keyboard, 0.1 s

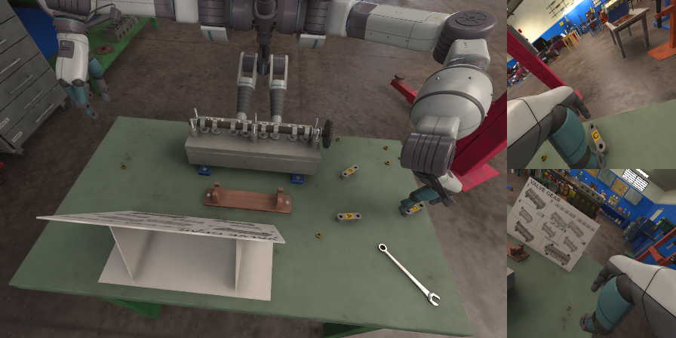R -407 431 543, 1 100 1, -9 1 -100, 33, tips 21 21 153, 22 95 154, 9 54 92. L 498 602 352, 0 100 0, -97 0 -24, 52, tips 21 -8 153, 21 -108 155, 9 -54 93. Base. Camera 651, 2 79 61, 100 -3 0

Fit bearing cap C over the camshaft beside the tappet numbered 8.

R> x1 L> f6
